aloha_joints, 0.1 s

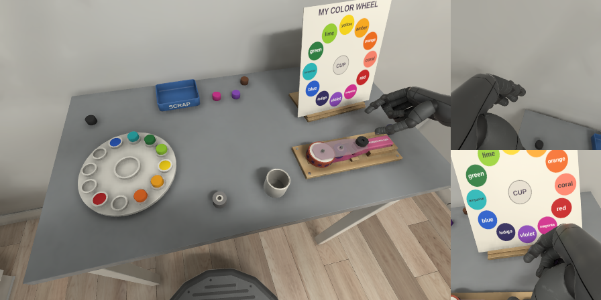R joints 88 93 -88 103 131 -36 6, 473 -383 84, 7 71 -70, 100 -10 0, 32, tips 15 14 124, 15 79 126, 6 43 74, -10 40 66, -21 39 60. L joints 41 76 14 121 77 -87 84, 455 374 299, 45 -55 -70, -77 -64 0, 96, tips 15 12 123, 21 -106 124, 4 -106 125, -13 -107 122, -28 -104 102. Torso joints 185. Base. Camera 149 -6 456, 57 -5 -82, -7 -100 1
[0.719, 1.334, 0.249, 2.119, 1.341, -1.512, 1.466, 1.00, 0.015, 0.012, 0.123, 0.021, -0.106, 0.124, 0.004, -0.106, 0.125, -0.013, -0.107, 0.122, -0.028, -0.104, 0.102, 1.531, 1.630, -1.529, 1.793, 2.284, -0.630, 0.113, 0.33, 0.015, 0.014, 0.124, 0.015, 0.079, 0.126, 0.006, 0.043, 0.074, -0.010, 0.040, 0.066, -0.021, 0.039, 0.060, 0.185, 0.000, 0.000, 0.000]

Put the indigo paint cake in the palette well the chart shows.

[0.719, 1.334, 0.249, 2.119, 1.341, -1.512, 1.467, 1.00, 0.015, 0.012, 0.123, 0.021, -0.106, 0.124, 0.004, -0.106, 0.125, -0.013, -0.107, 0.122, -0.028, -0.104, 0.102, 1.515, 1.610, -1.532, 1.612, 2.408, -0.705, -0.051, 0.33, 0.015, 0.014, 0.124, 0.015, 0.079, 0.125, 0.006, 0.043, 0.074, -0.010, 0.040, 0.066, -0.021, 0.039, 0.060, 0.185, 0.000, 0.000, 0.000]
